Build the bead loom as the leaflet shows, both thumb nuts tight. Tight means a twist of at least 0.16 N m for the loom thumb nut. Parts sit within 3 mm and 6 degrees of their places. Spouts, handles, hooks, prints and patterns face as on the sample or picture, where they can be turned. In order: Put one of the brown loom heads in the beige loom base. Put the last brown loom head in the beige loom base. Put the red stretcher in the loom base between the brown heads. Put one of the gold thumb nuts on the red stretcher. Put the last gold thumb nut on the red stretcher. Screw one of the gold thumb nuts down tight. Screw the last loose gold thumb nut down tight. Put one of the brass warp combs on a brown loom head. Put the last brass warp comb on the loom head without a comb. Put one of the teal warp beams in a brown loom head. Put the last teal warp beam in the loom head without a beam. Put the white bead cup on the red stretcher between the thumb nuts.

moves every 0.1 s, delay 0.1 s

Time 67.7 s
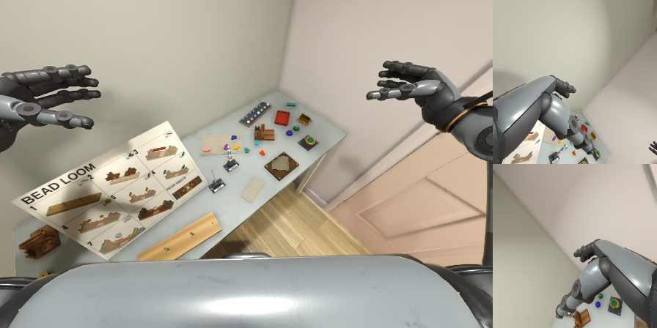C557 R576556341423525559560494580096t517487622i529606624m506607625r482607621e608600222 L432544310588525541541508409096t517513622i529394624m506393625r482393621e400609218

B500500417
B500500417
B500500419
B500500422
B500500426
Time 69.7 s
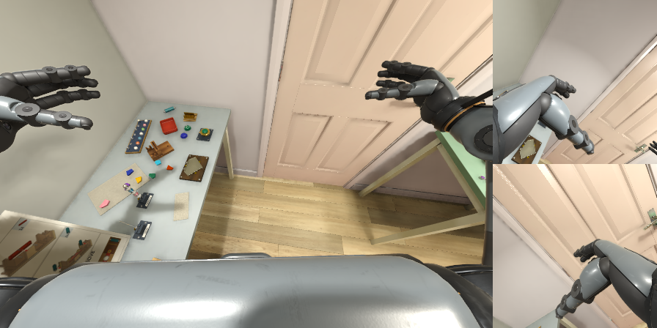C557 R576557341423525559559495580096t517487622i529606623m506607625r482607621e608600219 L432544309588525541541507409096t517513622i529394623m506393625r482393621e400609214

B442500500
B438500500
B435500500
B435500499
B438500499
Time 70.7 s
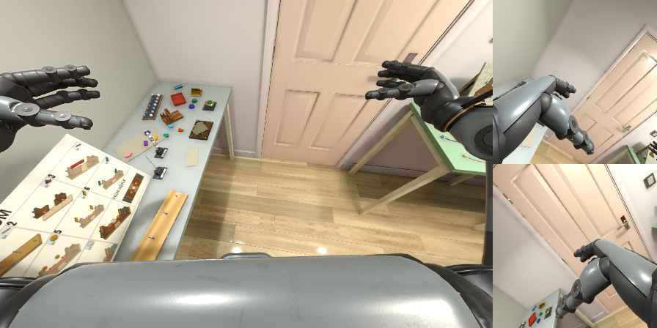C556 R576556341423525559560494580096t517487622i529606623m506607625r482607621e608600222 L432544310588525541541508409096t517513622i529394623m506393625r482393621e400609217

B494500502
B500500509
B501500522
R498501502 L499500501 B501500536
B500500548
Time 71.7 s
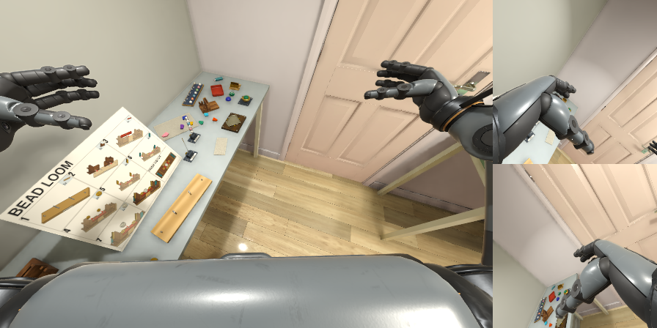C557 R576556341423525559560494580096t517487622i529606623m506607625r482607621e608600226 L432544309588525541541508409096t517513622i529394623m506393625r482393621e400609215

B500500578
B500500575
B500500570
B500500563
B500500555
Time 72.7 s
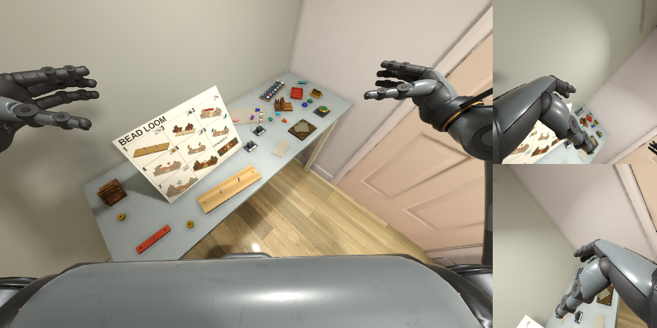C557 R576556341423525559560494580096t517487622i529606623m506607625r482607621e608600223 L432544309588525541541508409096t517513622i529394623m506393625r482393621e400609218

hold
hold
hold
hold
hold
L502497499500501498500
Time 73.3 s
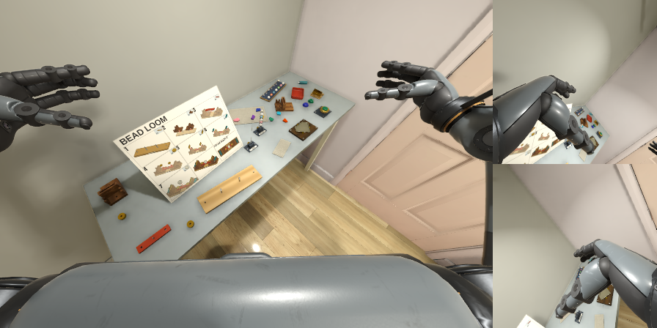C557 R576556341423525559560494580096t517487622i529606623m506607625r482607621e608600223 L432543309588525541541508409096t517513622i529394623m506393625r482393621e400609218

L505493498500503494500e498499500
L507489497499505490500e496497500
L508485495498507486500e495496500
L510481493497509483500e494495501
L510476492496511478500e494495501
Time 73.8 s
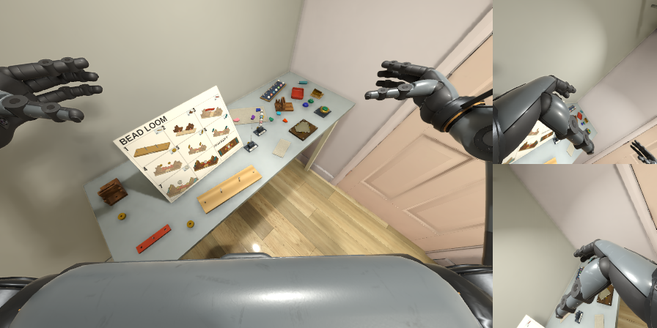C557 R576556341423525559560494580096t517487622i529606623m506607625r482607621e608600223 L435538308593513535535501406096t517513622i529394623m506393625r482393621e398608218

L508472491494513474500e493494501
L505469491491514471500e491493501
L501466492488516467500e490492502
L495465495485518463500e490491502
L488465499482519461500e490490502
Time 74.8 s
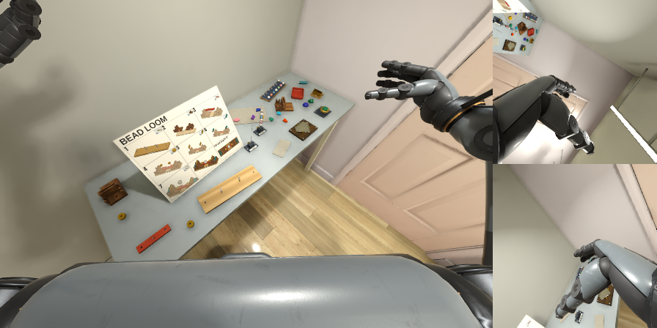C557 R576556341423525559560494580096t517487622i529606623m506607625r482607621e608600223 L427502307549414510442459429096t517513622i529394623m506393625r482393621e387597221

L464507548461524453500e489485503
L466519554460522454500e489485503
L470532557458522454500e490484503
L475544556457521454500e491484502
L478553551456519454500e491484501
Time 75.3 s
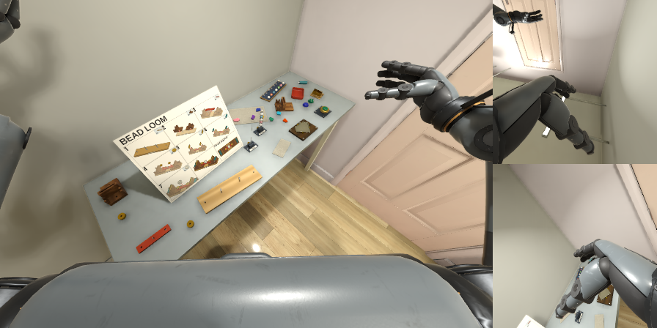C557 R576557341423525559560494580096t517487622i529606623m506607625r482607621e608600223 L405511338487433573401508490096t517513622i529394623m506393625r482393621e380587223

L480558543457516454500e492485500
L482558533459513454500e494487498
L484556524461510454500e495487497
L486553515464507455500
L490549508467506457500
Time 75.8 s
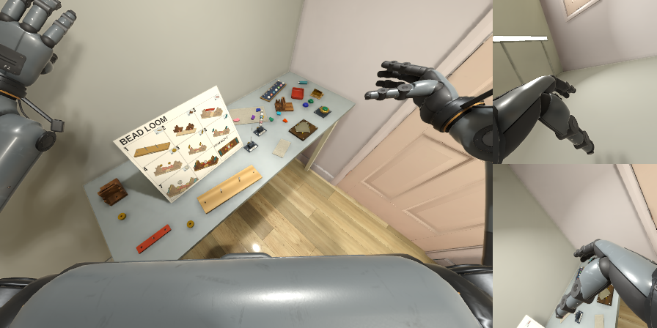C557 R576557341423525559560494580096t517487622i529606623m506607625r482607621e608600223 L395544359490517598437575480096t517513622i529394623m506393625r482393621e377580223

L493543503469504460500e496488496
L497538500472503463500e497491497
L501533498475503467500e498493498
L502528496478502471500e498493498
L503522495481501475500e498493498
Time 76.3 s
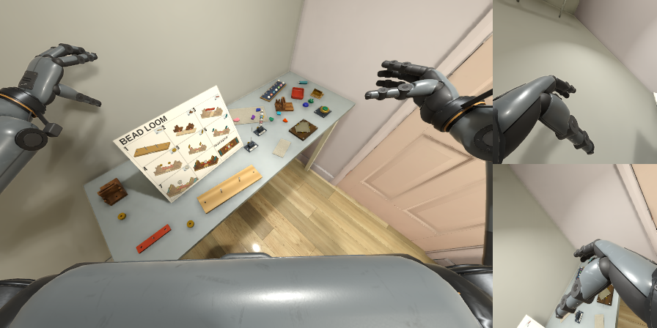C557 R576556341423525559560494580096t517487622i529606623m506607625r482607621e608600223 L393565360523558578488581443096t517513622i529394623m506393625r482393621e375575221

L504518495484500479500e499495499
L504513496487500484500e499496499
L503509497491500489500e499497499
L501505498495500493500e499497499
L500502499498500497500e500498500
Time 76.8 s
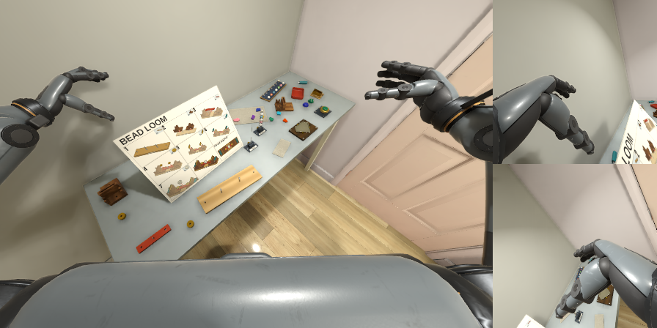C557 R576556341423525559560494580096t517487622i529606623m506607625r482607621e608600223 L396575357547565560515561422096t517513622i529394623m506393625r482393621e375572221

hold
L500500500
hold
L500500500t500499500i500501500m500501500r500501500
L495503497499501501500t500496501i500504501m500505500r500505500
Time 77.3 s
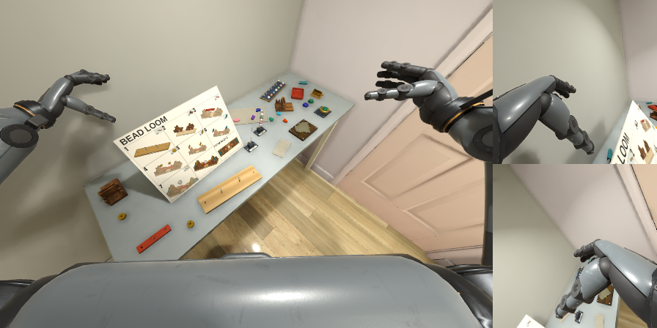C557 R576557341423525559560494580096t517487622i529606623m506607625r482607621e608600223 L396575357548565559516560422096t517512622i529395624m506393625r482393621e375572221

L487508492498502502500i500505501
L477514486496504503500t500493501i499507501m500505500r500505500
L470518481495507505500t500494501m500505500r500505500
L463522477493510507500i500501500m500501500
L457526474491513509500t500491501i500504500m500502500r500503500
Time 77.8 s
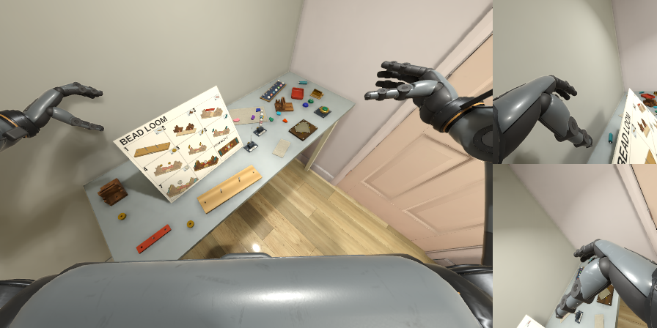C557 R576557341423525559560494580096t517487622i529606623m506607625r482607621e608600223 L385583350548571551506556417086t517504624i528403625m506401625r483401621e377578219

L456529473489515512500t500499500i500499500m500501500
L457532474489516514500t500502500i500499500m500502500e493489513
L461537476489516516500t500504500i500499500m500502500
L466542479490516516500
L471548483491517517500
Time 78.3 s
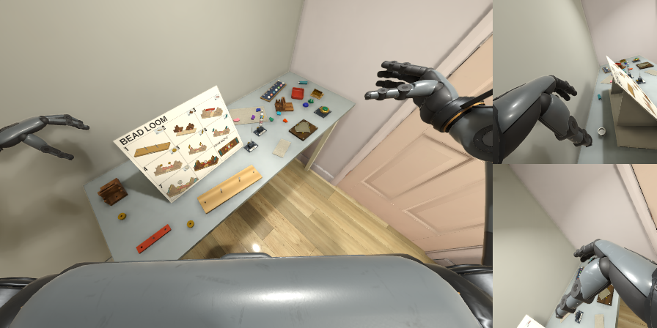C557 R576556341423525559560494580096t517487622i529606623m506607625r482607621e608600223 L361604334537591521467534412085t517504624i528403625m506403625r483403621e375577227

L477553486492517517500
L483556489493515517500
L488559492495514517500e501505515
L493556494496513515500
L496552496497511512500
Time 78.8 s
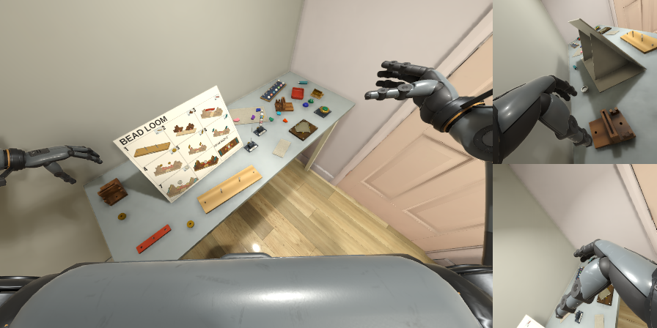C557 R576556341423525559560494580096t517487622i529606623m506607625r482607621e608600223 L352632328513599503439511422084t517504624i528403625m506403625r483403621e375579235

L498544498499508509500
L499534499500505507500
L500522499
L501512500500501502500
L500505500
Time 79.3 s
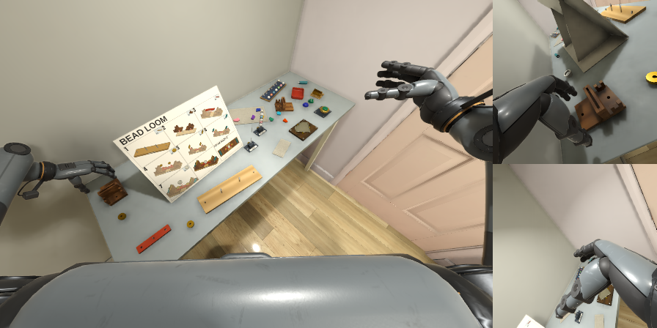C557 R576556341423525559560494580096t517487622i529606623m506607625r482607621e608600223 L351651327500600500429500429084t517504624i528403625m506403625r483403621e378585240

hold
hold
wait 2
L503501502
L505504503
L506509503
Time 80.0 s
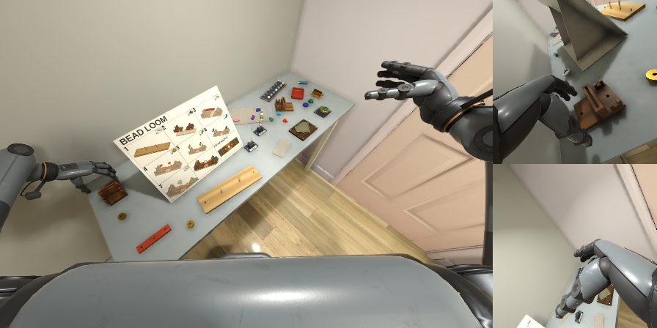C557 R576556341423525559560494580096t517487622i529606623m506607625r482607621e608600223 L351652328500600500429500429084t517504624i528403625m506403625r483403621e378586241

L505514503
L503516502
L501514501
L500511500
L500508499
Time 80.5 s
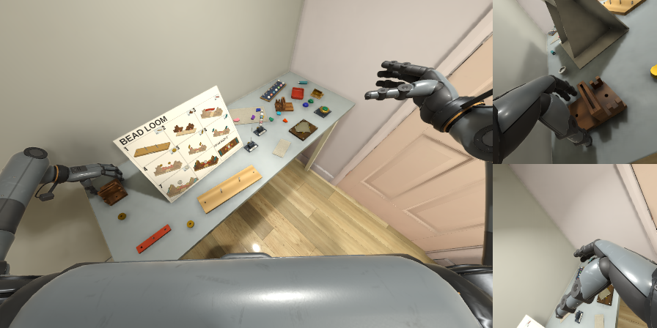C557 R576556341423525559560494580096t517487622i529606623m506607625r482607621e608600223 L353660329500600500429500429084t517504624i528403625m506403625r483403621e380589243

hold
hold
hold
Lt500499499i500502499m500503500r500503500
Lt500493499i499507499m500509500r501508500
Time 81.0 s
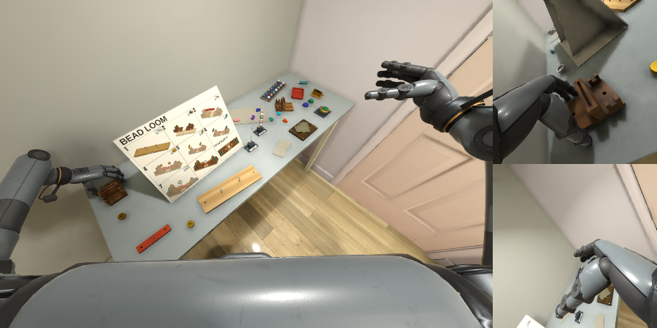C557 R576556341423525559560494580096t517487622i529606623m506607625r482607621e608600223 L353661329500600500429500429083t517504624i528404625m506403624r483404621e381589243

Lt500490500i499511500m500512500r501512500
Lt500488500i499513500m500512500r501512500
Lt500489500i499506500m500505500r500505500
Lt500493500i500503500m500501500r500503500
Lt501478499i499511500m500505500
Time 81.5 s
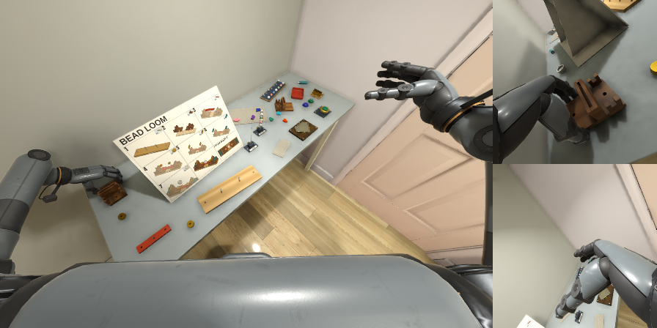C557 R576556341423525559560494580096t517487622i529606623m506607625r482607621e608600223 L353661329500600500429500429066t517496623i527413624m506413624r484417621e381589243

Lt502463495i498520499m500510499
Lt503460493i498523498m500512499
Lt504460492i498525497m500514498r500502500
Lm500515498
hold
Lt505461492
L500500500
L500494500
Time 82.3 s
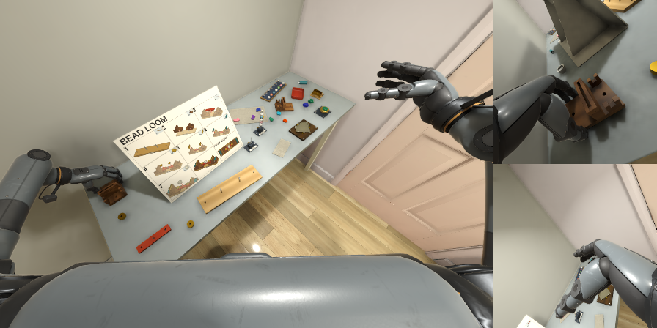C557 R576556341423525559560494580096t517487622i529606623m506607625r482607621e608600223 L353661329500600500429500429064t515493624i527413625m506412624r484419621e381589243

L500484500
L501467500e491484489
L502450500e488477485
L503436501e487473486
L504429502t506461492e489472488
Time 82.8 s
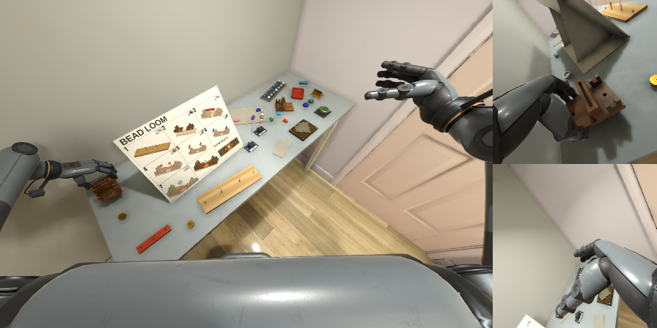C557 R576557341423525559560494580096t517487622i529606623m506607625r482607621e608600223 L354644329500600500429500429060t516490624i527415625m506413624r484419621e376580237

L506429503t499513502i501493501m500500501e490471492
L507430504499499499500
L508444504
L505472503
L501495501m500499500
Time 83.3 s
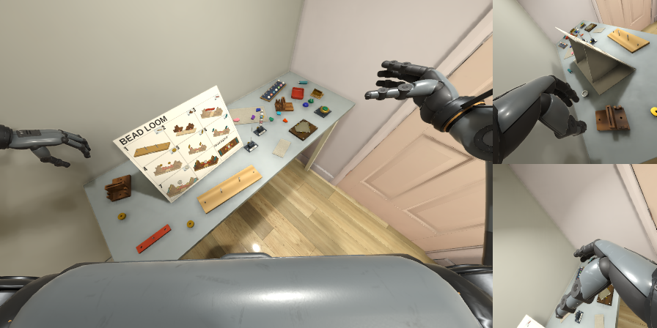C557 R576556341423525559560494580096t517487622i529606623m506607625r482607621e608600223 L357609330500600500430500428047t517485624i526421625m506421624r484419621e372568234

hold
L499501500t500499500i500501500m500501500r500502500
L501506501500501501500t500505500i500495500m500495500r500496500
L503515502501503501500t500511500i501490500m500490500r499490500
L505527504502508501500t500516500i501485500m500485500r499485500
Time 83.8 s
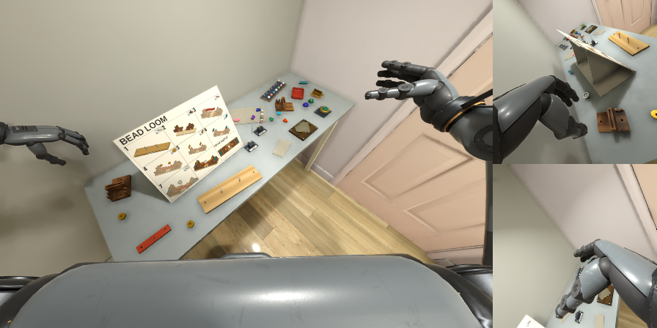C557 R576556341423525559560494580096t517487622i529606623m506607625r482607621e608600223 L357611331500600500430500429050t516487624i527420625m506420625r484420621e372569235

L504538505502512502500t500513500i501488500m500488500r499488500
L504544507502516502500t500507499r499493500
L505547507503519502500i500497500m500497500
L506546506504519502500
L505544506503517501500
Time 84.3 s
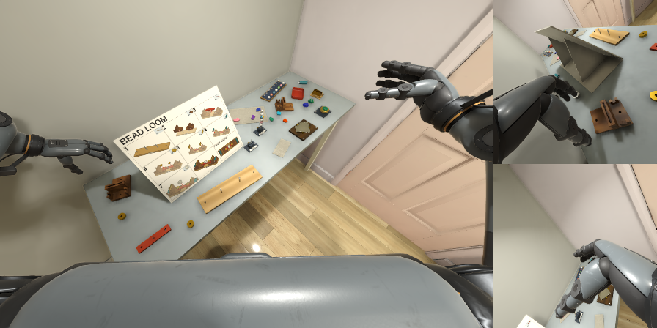C557 R576556341423525559560494580096t517487622i529606623m506607625r482607621e608600223 L360633334497600505413500451083t516503623i528403625m506403625r483403621e376580245

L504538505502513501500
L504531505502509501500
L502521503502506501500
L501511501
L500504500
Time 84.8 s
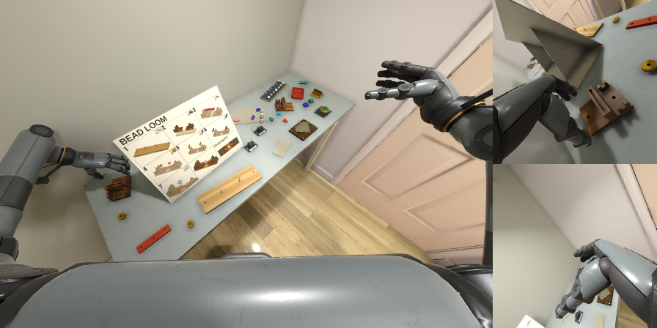C557 R576556341423525559560494580096t517487622i529606623m506607625r482607621e608600223 L362650337497600509405500469083t516503623i528403625m506403625r483403621e381586253

hold
hold
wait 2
L501503497
L501506495500499500500
L501510495500497500500
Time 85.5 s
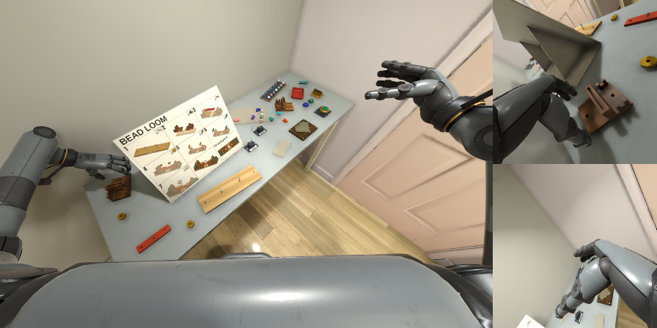C557 R576556341423525559560494580096t517487622i529606623m506607625r482607621e608600223 L362652336497600509405500469083t516503623i528403625m506403625r483403621e381587251

L501514496500497500500
L501516498500498500500
L501515500
L501512500500499500500
L500508500
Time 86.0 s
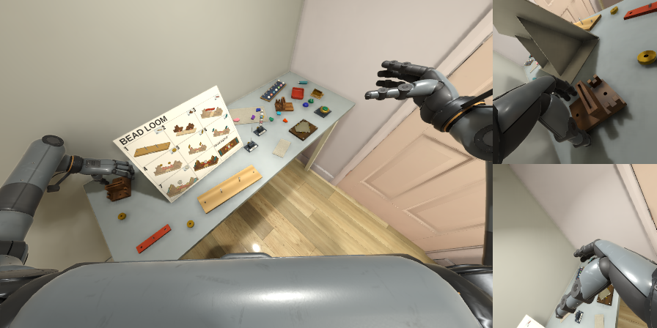C557 R576556341423525559560494580096t517487622i529606623m506607625r482607621e608600223 L362659335497600509406500465083t516503623i528403625m506403625r483403621e382589251

L499504500
hold
hold
Li500501500
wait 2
Lt500493500i500505500m500505500r500505500
Lt500488500i499511500m500511500r501510500
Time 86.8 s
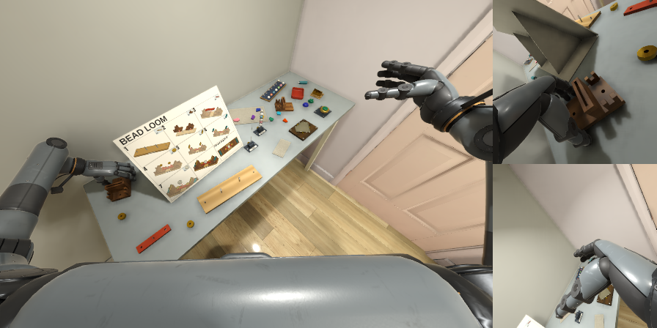C557 R576556341423525559560494580096t517487622i529606623m506607625r482607621e608600223 L362661335497600509406500465081t516501623i528403625m506404625r483404621e382590252

Lt500487500i499512500m500512500r501511500
Lt500494500i499512500m500511500r501511500
Lt501493500i500502500m500502499r500503500
Lt501477498i499509500m500505499
Lt503462494i499517500m500509499
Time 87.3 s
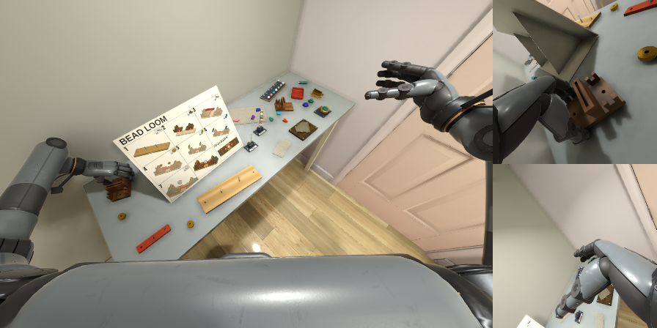C557 R576556341423525559560494580096t517487622i529606623m506607625r482607621e608600223 L362661335497600509406500465065t517493623i527411624m506411624r484416621e382590252

L500501500t503460492i498521499m500513498
Lt504460491i498524498m500517498r500501500
Lr500503500
hold
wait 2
L500494500e496495497
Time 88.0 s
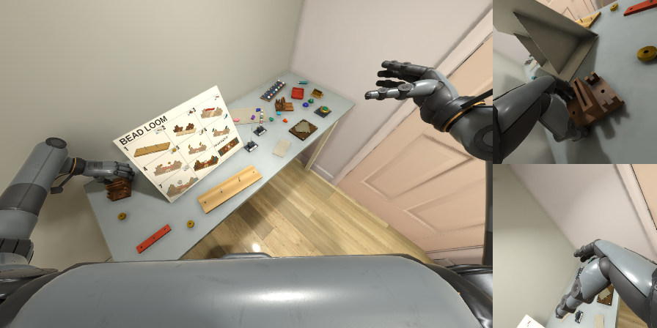C557 R576556341423525559560494580096t517487622i529606623m506607625r482607621e608600223 L362661335497600509406500465063t515491623i527411625m506410625r484418621e382590252

L500485500t505463492i498523498m500517498
L500466500500497500500
L501448500500494500500
L503434501500492500500t505464493i498522499m500516498
L505427502500490500500
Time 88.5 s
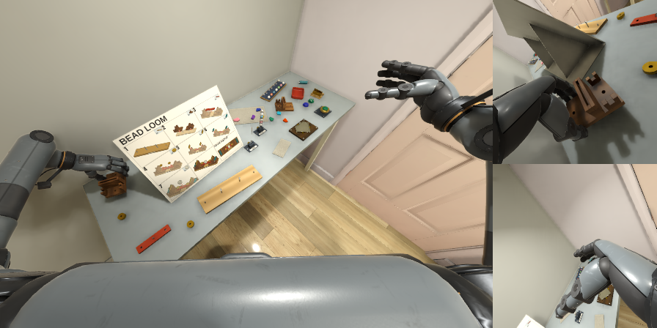C557 R576556341423525559560494580096t517487622i529606623m506607625r482607621e609600223 L362647335496600509408500460064t516491624i527411625m506410625r484418621e379584246

L507426503500488500500e487468481
L509427504499487500500i498523498
L513427506499486499500t504462492
L517428508500486499500
L523432511500485500500
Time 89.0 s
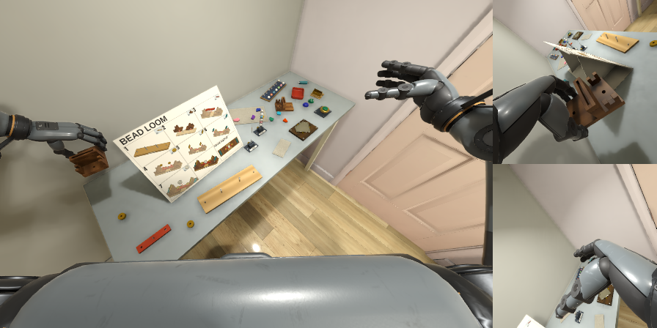C557 R576556341423525559560494580096t517487622i529606623m506607625r482607621e608600223 L366607337494600508419500441064t516491624i527411625m506410625r484418621e372569237

L530435515500483500500
L541446521500483500500e497468507
L551460525500483499500
L552478524500484499500
L550491524500486499500
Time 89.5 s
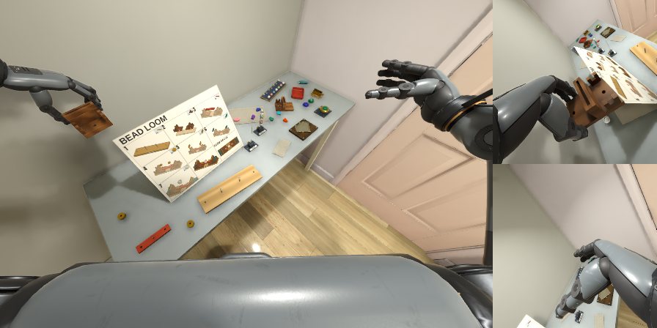C557 R576556341423525559560494580096t517487622i529606623m506607625r482607621e609600223 L386576346492599507441501419064t516491624i527411625m506410625r484418621e371552239

L549499522500486499500e504472519
L553500520501485500500e502504528
L559500519501484500500e503526540
L568501514501483499500e508529548
L572500507501482499500
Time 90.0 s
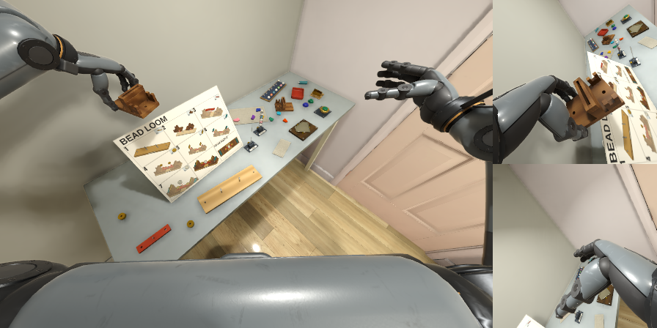C557 R576556341423525559560494580096t517487622i529606623m506607625r482607621e609600223 L418573358491599504469501405064t516491624i527411625m506410625r484418621e374551259

L575499496501481500500
L573498486501481500500
L571499477501482500500
L568501472500482499500
L565509469500482499500e540496547
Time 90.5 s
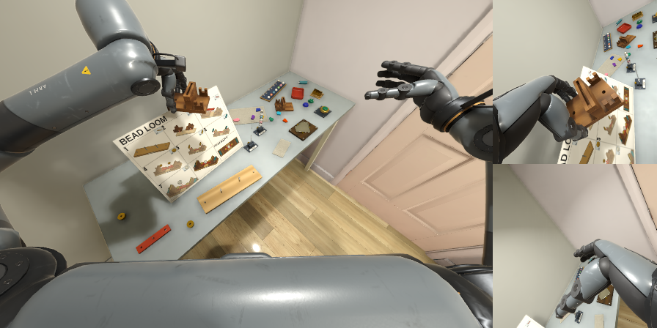C557 R576556341423525559560494580096t517487622i529606623m506607625r482607621e608600223 L458574351490600502503502400064t516491624i527411625m506410625r484418621e389559287

L561520469500483500500e538477540
L553536473500484500500e537470534
Re501502500 L543550478500484499500e536473527
L531562483500484499500e535476522
L521568488500485499500e535481519
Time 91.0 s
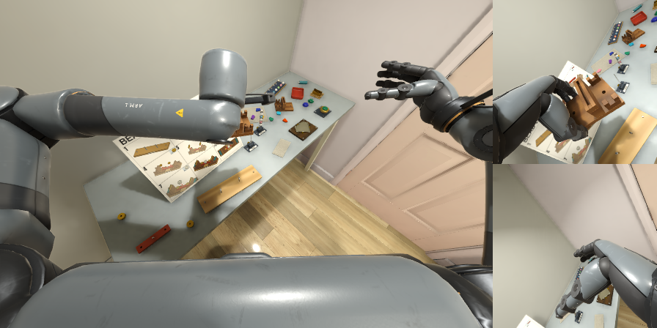C557 R576556341423525559560494580096t517487622i529606623m506607625r482607621e608600223 L487592337491600499533503406064t516491624i527411625m506410625r484418621e410546305

Re500500500 L513572492500486499500e533504515
L509572494500487499500e528527511
L506568496499489499500e523537507
L504560498500492499500
L502550497501494499500
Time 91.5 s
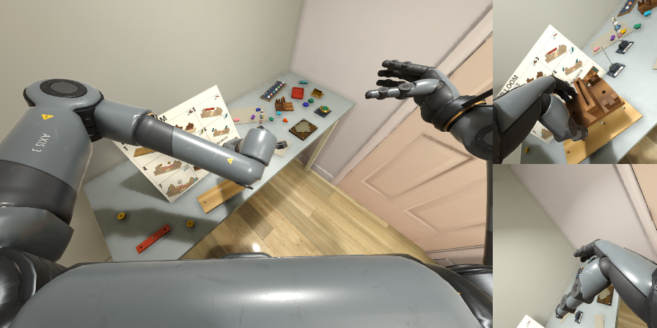C557 R576556341423525559560494580096t517487622i529606623m506607625r482607621e608600223 L493630334491600497554502416064t516491624i527411625m506410625r484418621e425558310

L501538498501496499500
L500523499500497499500
L500512499
L500504500
L500501500
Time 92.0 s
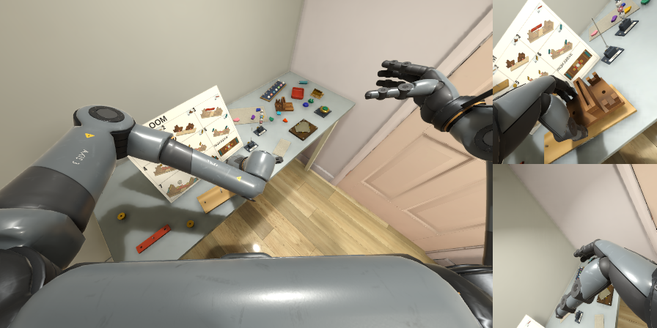C557 R576556341423525559560494580096t517487622i529606623m506607625r482607621e608600223 L494646333492600496559502419064t516491624i527411625m506410625r484418621e428566309

hold
Lt505463492
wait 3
L500499500501500499500
L500500501502500498500
L501502501502500496500
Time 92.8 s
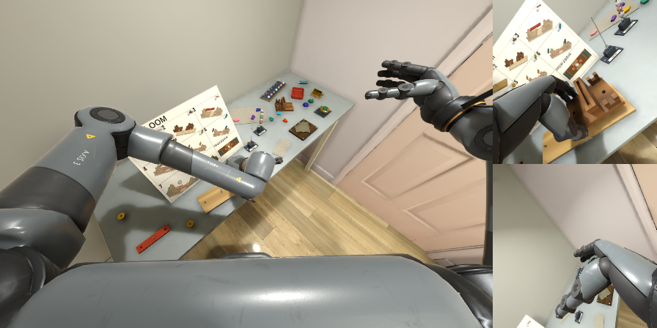C557 R576556341423525559560494580096t517487622i529606623m506607625r482607621e608600223 L494646334493600497559502419064t516491624i527411625m506410625r484418621e428566309

L501502502503501495500
L501502501e498497500
L500503500501500498500
L501504500
L500504500
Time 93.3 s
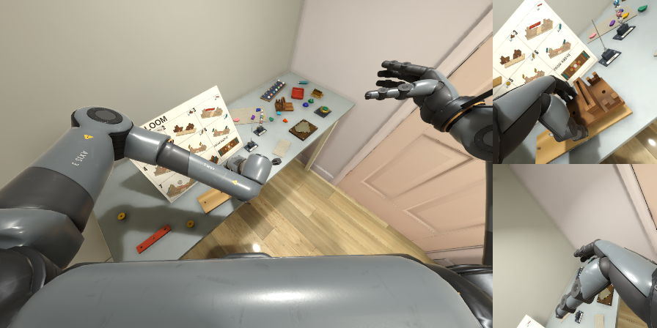C557 R576556341423525559560494580096t517487622i529606623m506607625r482607621e608600223 L494648334499600500559501419064t516491624i527411625m506410625r484418621e426566309

L500503500
L499503500
L500503500
L500505500
L500506500
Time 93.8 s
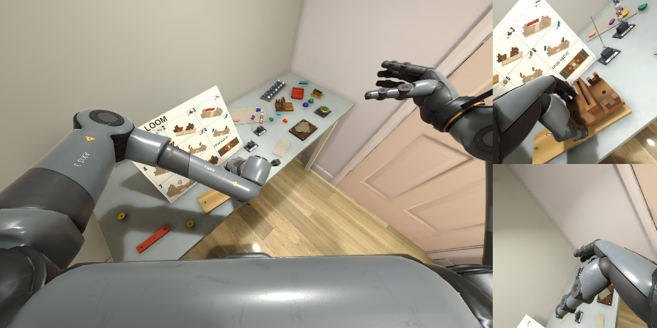C557 R576556341423525559560494580096t517487622i529606623m506607625r482607621e608600223 L494650335499600500559501419064t516491624i527411625m506410625r484418621e426567309

L500506500
L500506500
L500506500
L500506500
L500506500
